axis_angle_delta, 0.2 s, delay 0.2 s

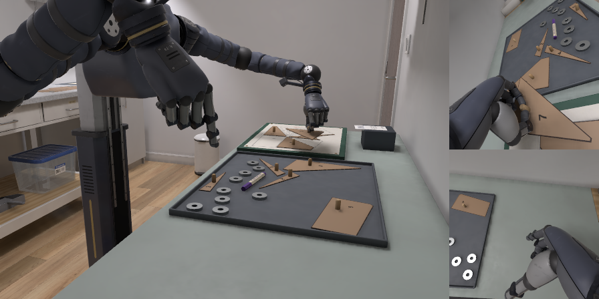R 426 -456 255, -26 48 -84, 88 -23 -41, 72, tips 15 -12 123, 15 106 124, 6 44 75, -10 40 66, -21 39 60. L 515 319 89, 2 -4 -100, -35 94 -4, 2, tips 18 -34 106, 19 -57 108, 7 -44 70, -10 -41 62, -22 -39 57. Base. Camera 687 -977 363, -34 90 -26, 94 35 0

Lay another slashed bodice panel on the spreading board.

right position: 0.0 0.0 0.0; thumb: 0.0 0.0 0.0; index: 0.0 0.0 0.0; middle: 0.0 0.0 0.0; ring: 0.0 0.0 0.0; little: 0.0 0.0 0.0
left position: -1.0 9.9 -0.1; rotation: -0.07 -0.05 1.00 1.4; gripper: 0.0; thumb: 0.0 0.0 0.0; index: 0.0 0.2 -0.1; middle: 0.0 0.0 0.1; ring: 0.0 0.1 0.1; little: 0.0 0.0 0.0
base: 0.0 0.0 0.0
